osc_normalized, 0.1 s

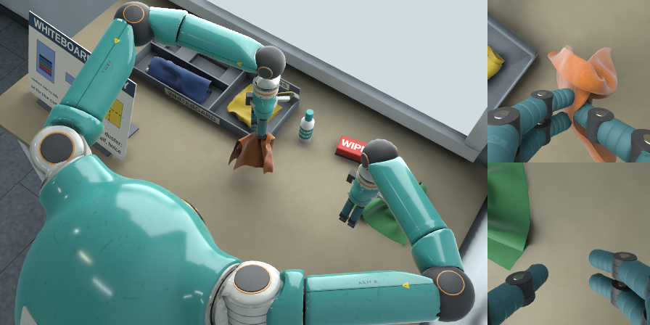R 464 -269 130, -1 -1 -100, -100 0 1, 34, tips 0 -26 146, 12 25 147, -12 25 147. L 491 39 163, -8 0 -100, -77 -63 6, 0, tips 0 11 145, 12 -3 146, -12 -4 147. Base. Camera -176 -375 1264, 44 30 -85, 60 -80 3

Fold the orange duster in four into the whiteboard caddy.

[0.000, 0.000, 0.000, 0.000, 0.000, 0.000, 0.46, 0.000, 0.000, 0.000, 0.000, 0.000, 0.000, 0.000, 0.000, 0.000, -0.037, -0.055, 0.000, 0.001, -0.017, 0.095, 1.00, 0.000, 0.000, 0.000, 0.000, 0.000, 0.000, 0.000, 0.000, 0.000, 0.000, 0.000, 0.000]
